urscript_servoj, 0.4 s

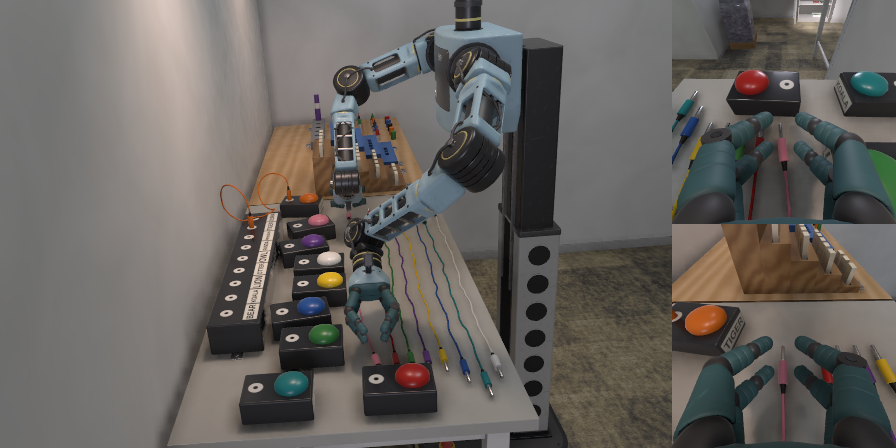R joints 77 6 -132 83 76 -104 -91, 371 -214 66, 0 -85 -53, -100 0 0, 22, tips 19 -19 131, 19 19 131, -19 19 131, -19 -19 131. L joints 34 69 -79 100 18 -98 -128, 343 536 70, 0 85 -53, 100 0 0, 22, tips 19 19 131, 19 -19 131, -19 -19 131, -19 19 131. Torso joints 842. Base. Camera 374 1531 705, 2 -92 -38, -100 1 -8
servoj([1.3403, 0.0961, -2.3110, 1.4558, 1.3295, -1.8156, -1.5953]) # right
rq_move(205) # right
set_thumb([0.019, -0.019, 0.131]) # right
set_index([0.019, 0.019, 0.131]) # right
set_middle([-0.019, 0.019, 0.131]) # right
set_ring([-0.019, -0.019, 0.131]) # right
servoj([0.5885, 1.1964, -1.3807, 1.7518, 0.3131, -1.7058, -2.2418]) # left
rq_move(204) # left
set_thumb([0.019, 0.019, 0.131]) # left
set_index([0.019, -0.019, 0.131]) # left
set_middle([-0.019, -0.019, 0.131]) # left
set_ring([-0.019, 0.019, 0.131]) # left
set_torso([0.842])
set_base([0.000, 0.000, 0.0000])

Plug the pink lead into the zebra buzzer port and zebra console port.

servoj([1.3242, 0.0875, -2.3185, 1.4318, 1.3202, -1.8053, -1.6034]) # right
set_index([0.019, 0.020, 0.131]) # right
set_ring([-0.019, -0.020, 0.131]) # right
servoj([0.5841, 1.1629, -1.3775, 1.7019, 0.3264, -1.7038, -2.2280]) # left
rq_move(205) # left
set_thumb([0.019, 0.020, 0.131]) # left
set_ring([-0.019, 0.020, 0.131]) # left
set_base([0.000, 0.000, 0.0001])
